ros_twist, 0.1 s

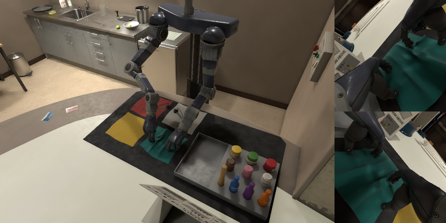R 481 114 15, 1 1 -100, 82 58 1, 67, tips 14 3 125, 23 86 126, 6 85 125, -10 41 61, -21 40 56. L 454 264 15, 1 0 -100, -99 11 -1, 61, tips 15 -9 124, 23 -90 127, 6 -82 124, -9 -41 63, -21 -39 57. Base. Camera 1011 797 989, -51 -53 -67, -69 72 -4

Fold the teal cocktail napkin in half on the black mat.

right_twist: {linear: {x: -0.001, y: -0.004, z: -0.005}, angular: {x: 0.00, y: 0.00, z: 0.00}}
right_gripper: {position: 0.015}
right_thumb: {thumb_x: 0.006, thumb_y: 0.043, thumb_z: -0.021}
right_index: {index_x: -0.004, index_y: -0.045, index_z: -0.010}
right_middle: {middle_x: 0.000, middle_y: -0.042, middle_z: -0.010}
right_ring: {ring_x: 0.000, ring_y: -0.004, ring_z: -0.010}
right_little: {little_x: 0.000, little_y: 0.000, little_z: 0.000}
left_twist: {linear: {x: 0.000, y: -0.002, z: -0.006}, angular: {x: 0.00, y: 0.00, z: 0.00}}
left_gripper: {position: 0.011}
left_thumb: {thumb_x: 0.005, thumb_y: -0.047, thumb_z: -0.024}
left_index: {index_x: -0.001, index_y: 0.046, index_z: -0.016}
left_middle: {middle_x: 0.000, middle_y: 0.043, middle_z: -0.015}
left_ring: {ring_x: -0.005, ring_y: 0.000, ring_z: -0.018}
left_little: {little_x: 0.002, little_y: -0.003, little_z: -0.015}
cmd_vel: {linear: {x: 0.000, y: 0.000}, angular: {z: 0.00}}
